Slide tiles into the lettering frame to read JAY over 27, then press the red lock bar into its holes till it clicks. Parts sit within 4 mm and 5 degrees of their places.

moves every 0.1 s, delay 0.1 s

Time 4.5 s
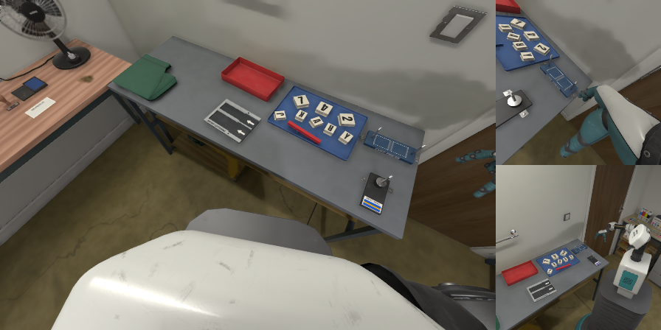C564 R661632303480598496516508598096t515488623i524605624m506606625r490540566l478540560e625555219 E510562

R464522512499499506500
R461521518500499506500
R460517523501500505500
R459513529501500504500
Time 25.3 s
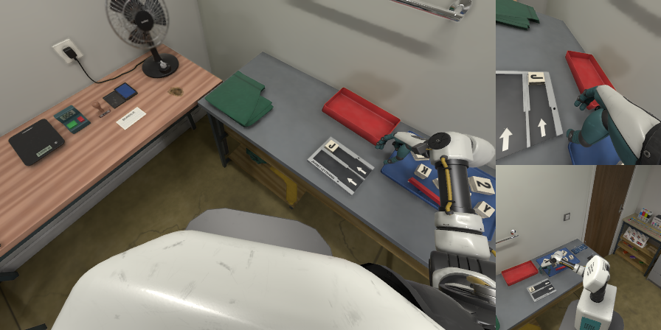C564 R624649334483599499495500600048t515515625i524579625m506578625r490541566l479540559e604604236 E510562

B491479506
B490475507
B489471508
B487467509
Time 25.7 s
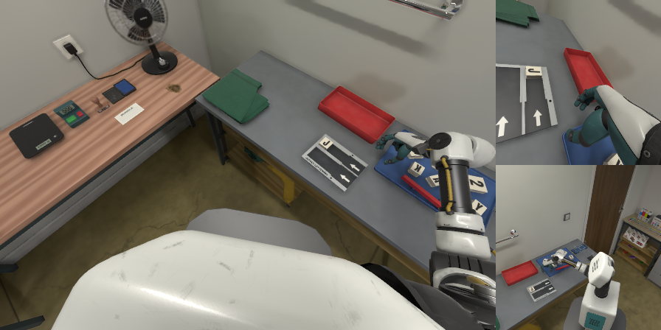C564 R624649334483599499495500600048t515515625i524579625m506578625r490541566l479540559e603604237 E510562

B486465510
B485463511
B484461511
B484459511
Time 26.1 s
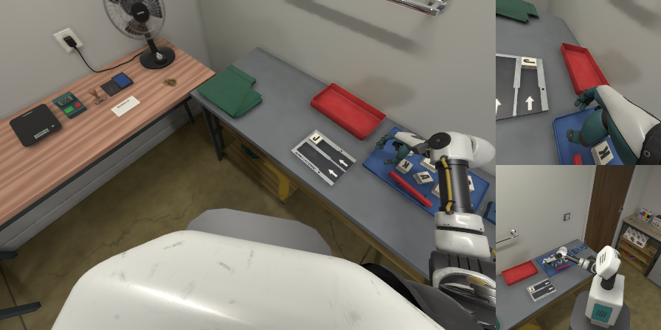C564 R624649334483599499495500600048t515515625i524579625m506578625r490541566l479540559e604604236 E510562

B484458512
B483458512
B483459512
B484459512
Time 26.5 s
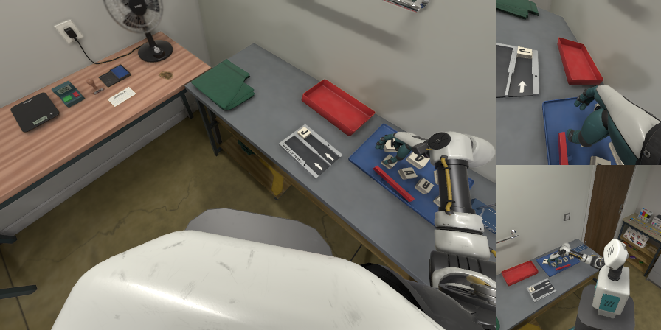C564 R624649334483598499495500600048t515515625i524579625m506578625r490541566l479540559e602605237 E510562

B484460511
B485461511
B485463511
B486465510
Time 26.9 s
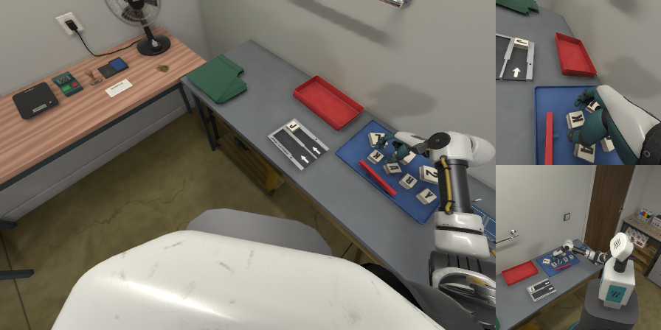C563 R624649334483599499495500600048t515515625i524579625m506578625r490541566l479540559e604605237 E510562

B487469509
B489472508
B490476507
B492480505
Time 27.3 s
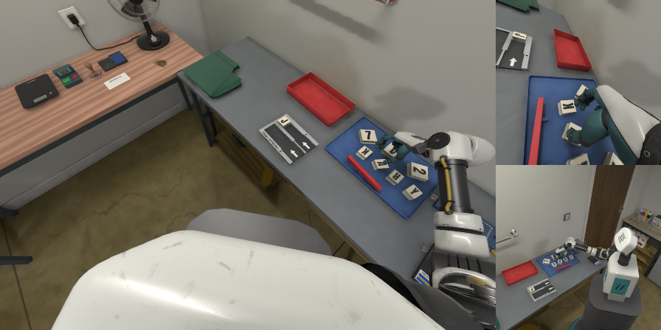C563 R624649334483598499495500600048t515515625i524579625m506578625r490541566l479540559e602605238 E510562

B494484504
B495488504
B497492503
hold
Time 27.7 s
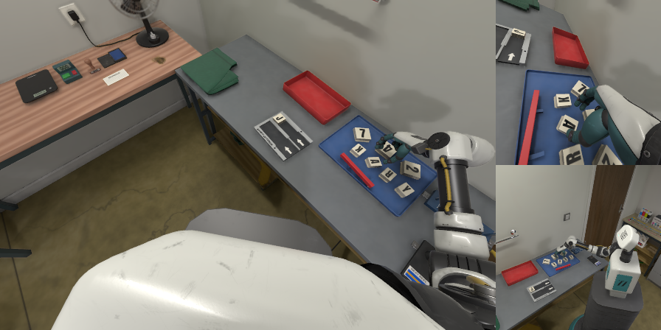C563 R623649334483598499495500600048t515515625i524579625m506578625r490541566l479540559e602605238 E510562

hold
hold
hold
hold
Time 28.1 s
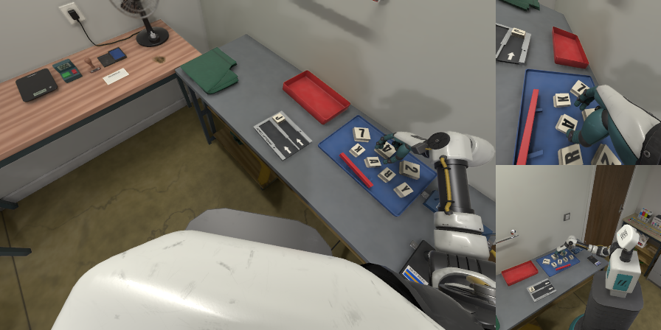C564 R624649334483599499495500600048t515515625i524579625m506578625r490541566l479540559e602605237 E510562

hold
R501509499
R501521499
R501530499
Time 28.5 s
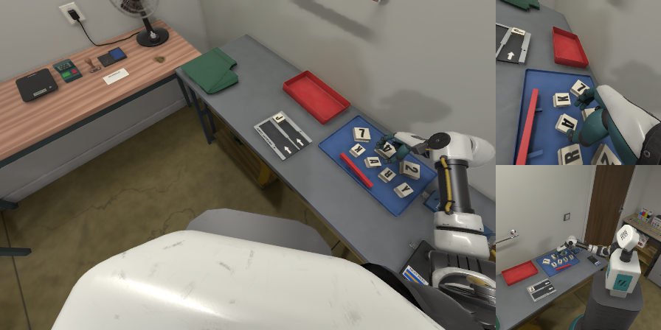C563 R625653334483598499495500600048t515515625i524579625m506578625r490541566l479540559e601606238 E510562

R501530500
R500524499
R499517499
R499508499
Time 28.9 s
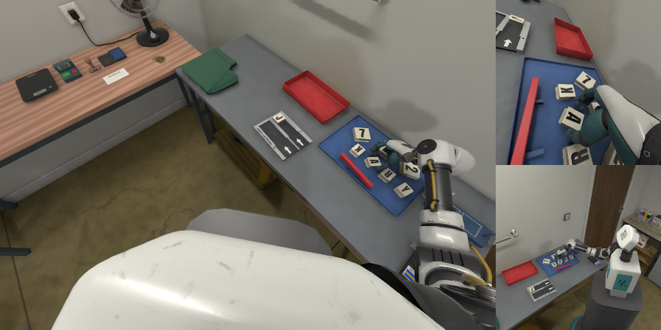C564 R625664334483598499495500600048t515515625i524579625m506578625r490541566l479540559e597609241 E510562

hold
hold
Rt500505500i500495500m500495500
hold
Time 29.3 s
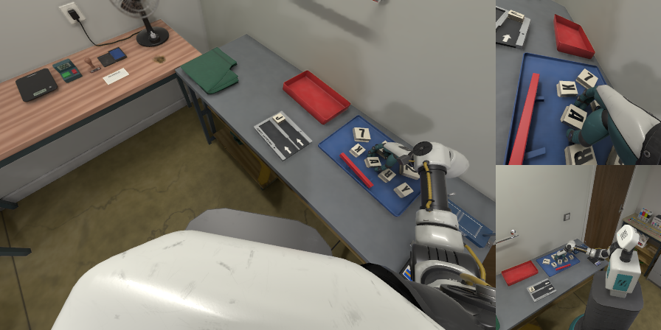C564 R625664334483598499495500600046t515516625i524578625m506577625r490541566l479540559e597609241 E510562

Rt500505500i500495500m500495500
Rt500501500i500498500m500499500
Rt501511497i499495499m500495498r500500499
Rt502527492i499488497m500488496r500500497l500500498
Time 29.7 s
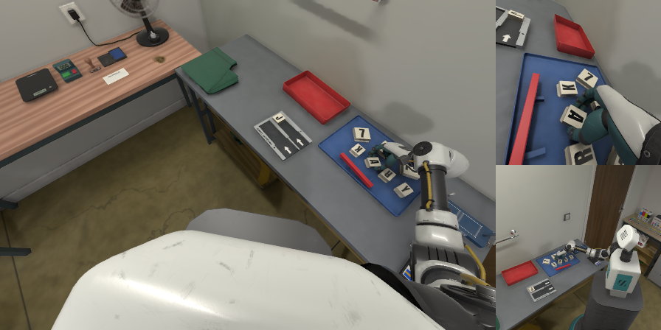C564 R625664334483599499495500600036t516522624i523573625m506573625r490541565l479540559e597609241 E510562

R499496499t503537486i498482495m499482493
R499486499t503533488m499483494r500500497l501500497
R497474501t503531490r500500497
R485466506500497500500t503528491i499484496m500484495l501501498
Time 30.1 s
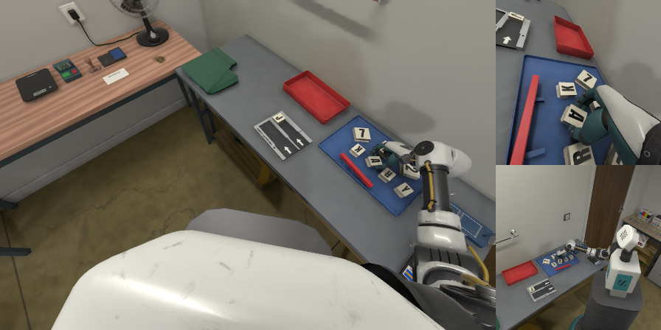C564 R625660334483599499495500600034t515523624i523572625m506572625r490540562l479540556e598608240 E510562

R471464511500494500500t502525492i499487497m500487496r500500497l500500498
R458472517500491500500t501520494i499490498m500490497l500500498
R450482520500489500500t501516496i499492499m499492498r500501497l500500498
R446492522500488501500t501513497i500493499m499493498l500501498
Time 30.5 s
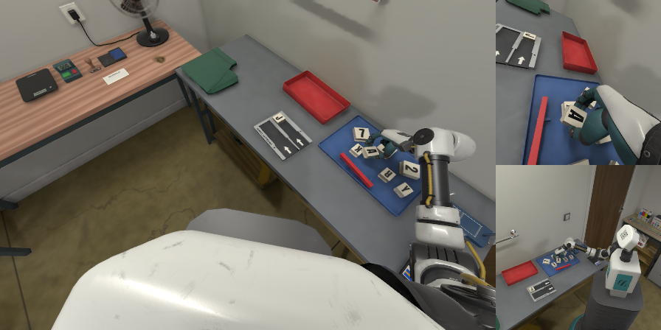C564 R608649341483599497482500598035t515523624i523573625m506572625r490541558l479540553e594610244 E510562

R445496522500488500500r500501498l500501498
R445498523500488500500t501512498m500493498r500501498
R446498522500488500500t501514497m500492498l500501499
R446498521500488500500t501518496i499491498r499501499
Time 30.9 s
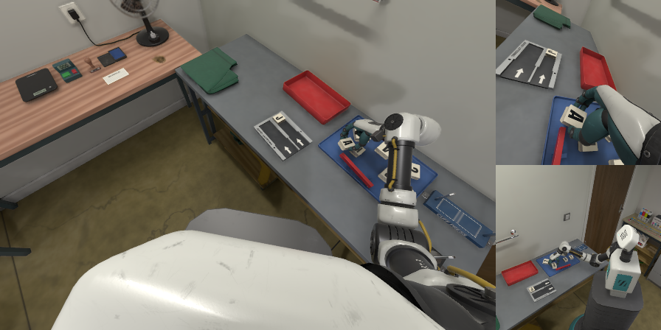C564 R587649350484598494466500594035t515522624i524572625m506572625r490542556l478542551e579616256 E510562

R445498521500488500500m500491498r499501499
R445498522500488500500t501519496
R446498522500489500500
R450498520500490500500t501517496r500501500
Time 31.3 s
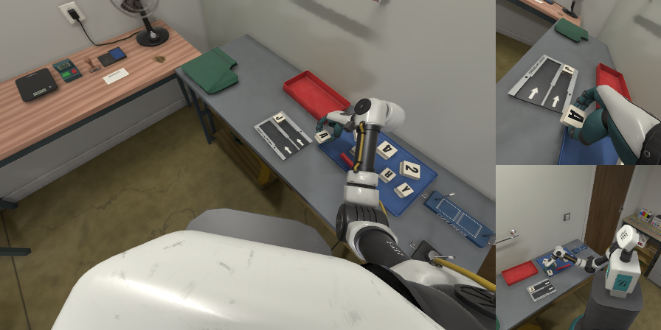C564 R568649357485598492453500588035t515522624i524572625m507572625r490543556l478542551e562616268 E510562

R455498517500491500500
R467498512500493500500t501515497i499493499m499492498
R478497508501495500500t501514497
R489498503
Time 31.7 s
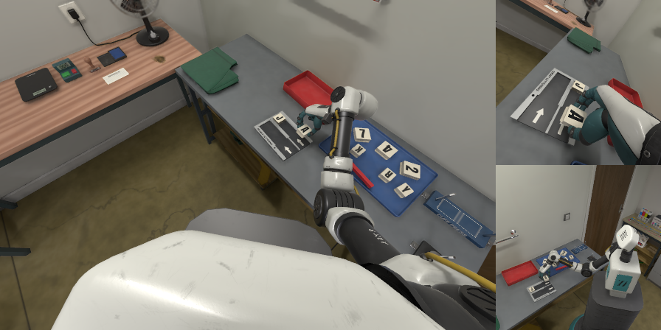C564 R555649363486598490444500583035t515522624i524572625m506572625r490543556l478542551e553614275 E510562

R495498501t501513498m500493498
R499499499500500500500i499493499
Rt501513498i499494499
Rt501512498m500494498
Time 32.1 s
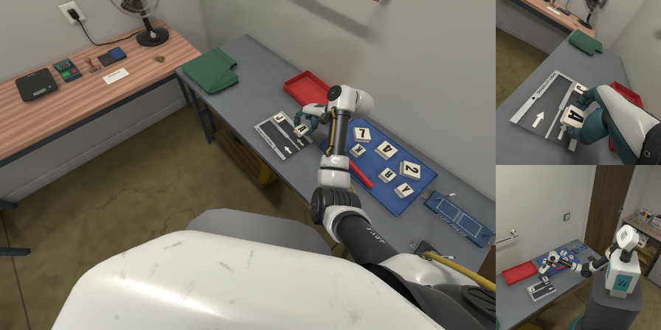C564 R553649363486598490444500583035t515522625i523572625m506572625r490543556l478542551e552614275 E510562

R498503500501500498500t501510498i500495499m500495498
R497513501504499494500t501509498i500496499m500495499
R495521501505499492500m500496499
R495525500506499492500t501510498m500495499
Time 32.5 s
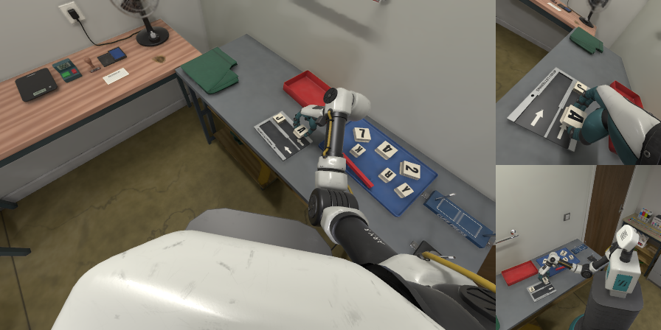C564 R553654364492599494443500582036t515521624i524572625m506572625r490543556l478542551e549615274 E510562

R497521499504500494500t501513497i499494499m500494498
R499514499t501515497i499493499m500492498
R499507500t501515497i499492499
R498504499t501516497
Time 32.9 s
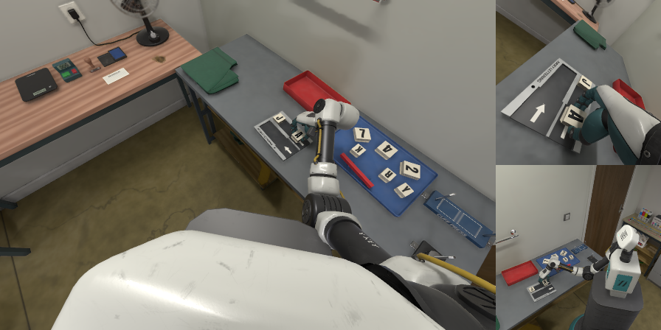C564 R553661364497600497443500582035t515522624i523572625m507572625r490543556l478542551e546616272 E510562

R497502498t501515497
R496501497t501514497i500493498
R497501498498500504500t501512498i500494499m499494498
R500503500494500509500t501510498i500495499m499495498
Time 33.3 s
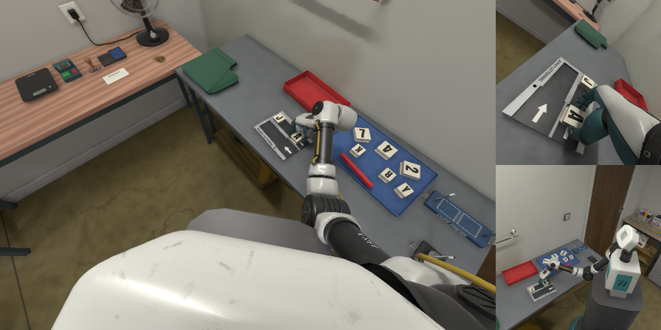C564 R552662364494600496443500582035t515521624i524572625m506572625r490543556l478542551e547617272 E510562

R502504501493500510500
hold
R499499499499500502500t501512498
Rt501514497i499494498m500494498
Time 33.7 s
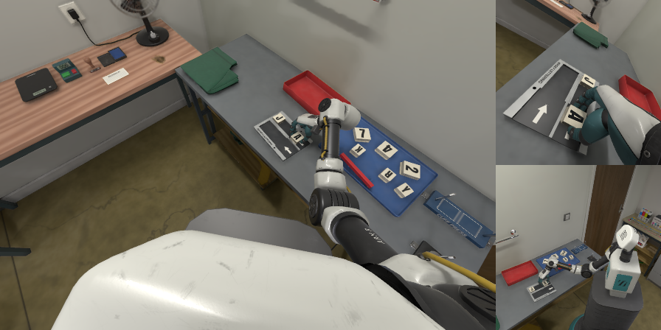C564 R552663364486599490443500582035t515521624i524572625m506572625r490543556l478542551e550614275 E510562

Rt502516497i499493499m500493498
Rt502512498i499495499m500495499
Rt501504500i500498500m500498500
Rt500499500i500501500m500501500
Rt500497500i500503500m500503500
Rt500495500i500505500m500505500
Rt500495500i500505500m500506500r500498503l501498502
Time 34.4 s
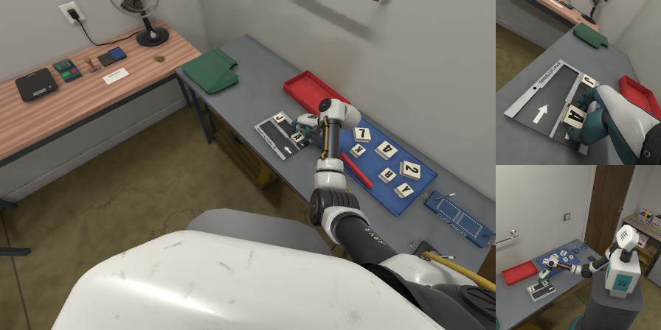C564 R552664364486599490443500582041t515518625i523575625m506575625r490543556l478542551e551614275 E510562

Rm500506500r500499503l500499503
Rt500499500r500498506l500498505
Rm500503500r500500504l500500504
R499498500r500500502
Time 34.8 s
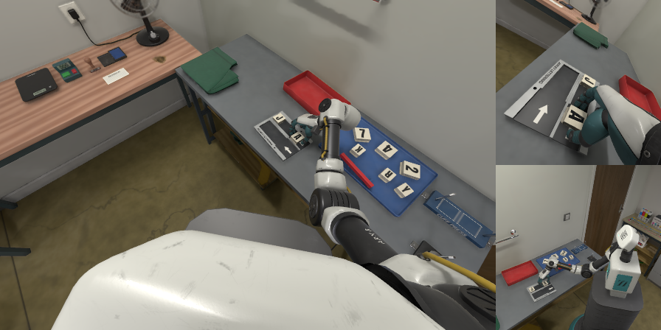C564 R552664364486599491443500582049t514515625i523578625m506580625r490541562l478540556e551614275 E510562

R499497500r500500502l501500502
R499495500503500502500m500499500r500500502
R499492500507500505500m500498500r500500502
R497493503512500508500m500497500r500500502l500500501
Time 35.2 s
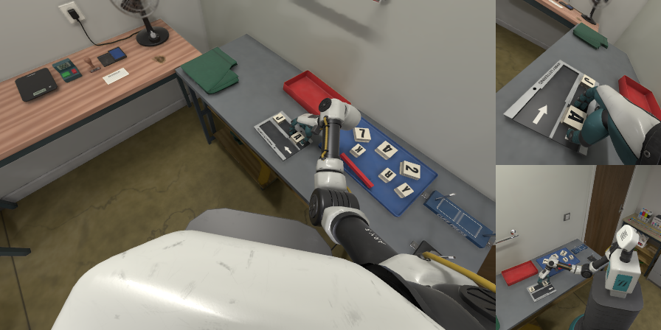C564 R552662364483598495443495582049t514515625i523578625m506580625r490541564l479540558e552615273 E510562

R494494506514500509500
R492494510513500509500r500499501l500500501
R490495513511500508500r500499501
R485496520l501499501
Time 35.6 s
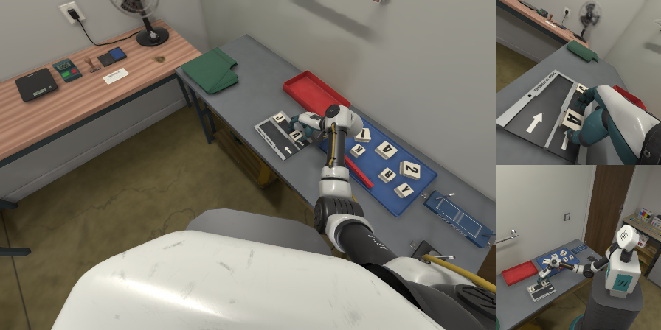C564 R549661368473596510445476580048t514515625i523578625m506578625r490541565l478540559e554617270 E510562

R480497526
R479498527
R482499524
R487498517
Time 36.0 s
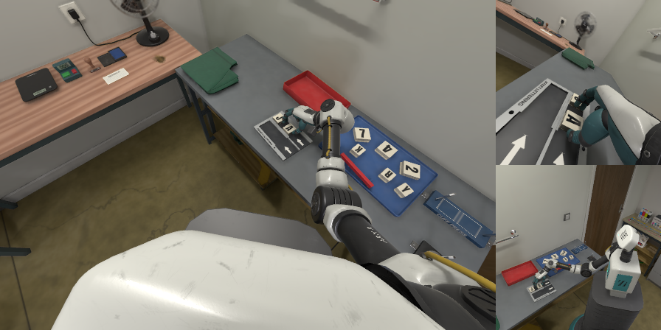C564 R542660379470595513445472579048t514515625i523578625m506578625r490540566l479539560e551611279 E510562

R492497510
R496498504
hold
hold
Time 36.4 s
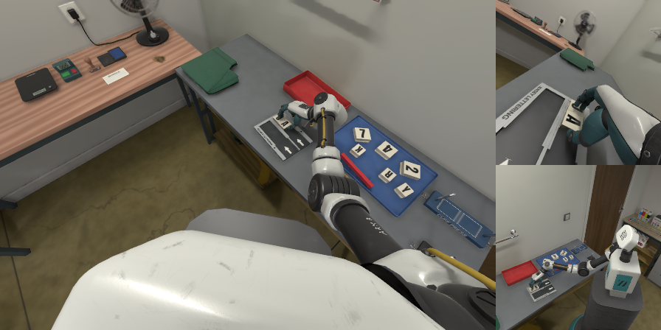C564 R540660382470595513445472579048t515515625i523578625m506578625r490540566l479539560e550608282 E510562

hold
R500487497t501501500
R504476494
R516471485500501500500
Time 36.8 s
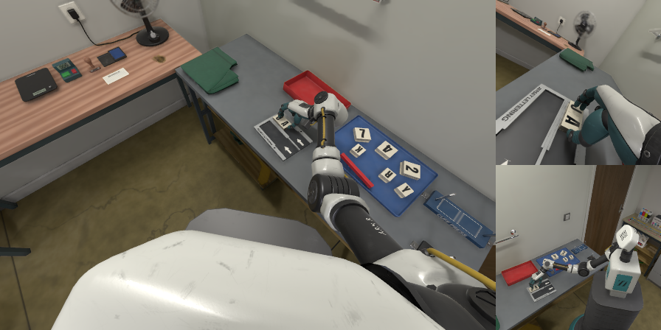C564 R541655380470595513445472579048t515515625i523578625m506578625r490540566l479539560e550610281 E510562

R529475476498501499500
R539483469497501498500
R544490467497501498500
R546496466497502498500
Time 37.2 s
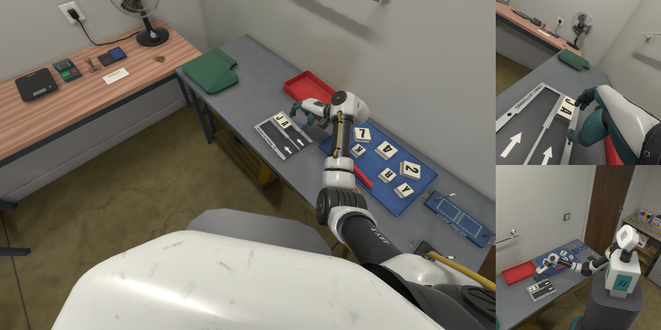C564 R557649369473596511446475581047t515516625i523578625m506578625r490540566l479539560e558615272 E510562

R546498466496502498500
R546498465496501498500
R546498465496501498500
R547498466497501498500
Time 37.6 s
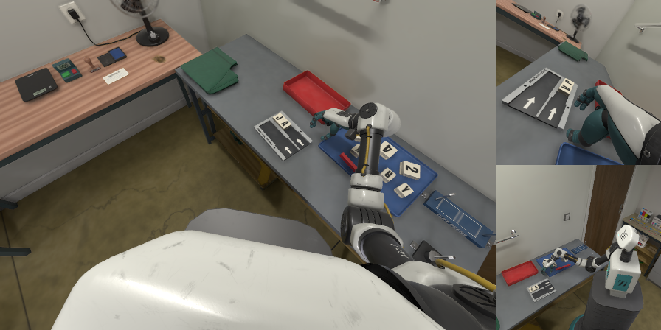C564 R574649357475597507447480583047t515516625i523578625m506578625r490540566l479539560e573617261 E510562

R546498466497501498500
R546499465497502498500
R546498466496502498500
R546498466496502498500
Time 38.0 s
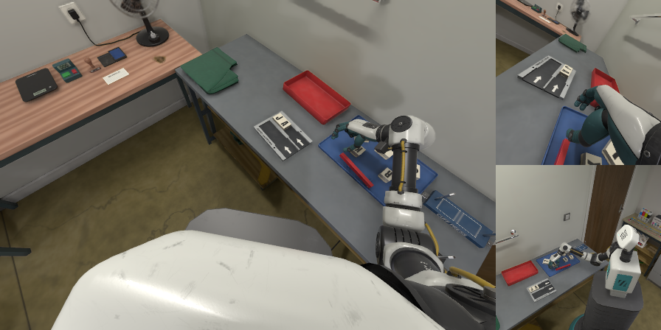C564 R592649343478598503449486585047t515516625i523578625m506578625r490540566l479539560e589613248 E510562

R546498466497501498500
R545499465497501498500
R546498465496501498500
R546498466496502498500
